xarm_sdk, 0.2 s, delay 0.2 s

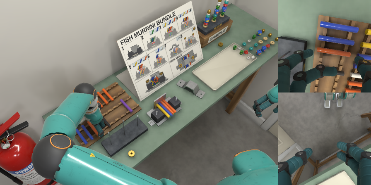R 362 -159 166, 0 0 -100, 0 100 0, 50, tips 0 -34 146, 12 33 147, -12 33 147. L 422 483 53, -2 -1 -100, 77 63 -2, 63, tips 0 72 146, 12 -31 147, -12 15 123. Base. Camera -33 358 933, 57 -6 -82, -11 -99 0
right.set_servo_cartesian([362.0, -158.5, 165.8, 180.0, 0.0, 180.0])
right.set_gripper_position(335)
right.move_thumb(0.0, -34.1, 145.7)
right.move_index(11.5, 32.7, 146.8)
right.move_middle(-11.5, 32.7, 146.8)
left.set_servo_cartesian([421.8, 483.1, 53.0, -178.7, 0.0, 129.2])
left.set_gripper_position(423)
left.move_thumb(0.0, 71.9, 145.7)
left.move_index(11.5, -31.0, 146.7)
left.move_middle(-11.5, 15.0, 122.9)
base.move(0.0, 0.0, 0.0)

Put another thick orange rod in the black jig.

right.set_servo_cartesian([361.8, -158.3, 166.0, 180.0, 0.0, 180.0])
right.set_gripper_position(338)
right.move_thumb(0.0, -33.9, 145.7)
right.move_index(11.5, 33.1, 146.9)
right.move_middle(-11.5, 33.1, 146.9)
left.set_servo_cartesian([419.2, 481.5, 42.4, -178.8, -0.1, 129.3])
left.set_gripper_position(435)
left.move_thumb(0.0, 73.2, 145.7)
left.move_index(11.5, -30.4, 146.8)
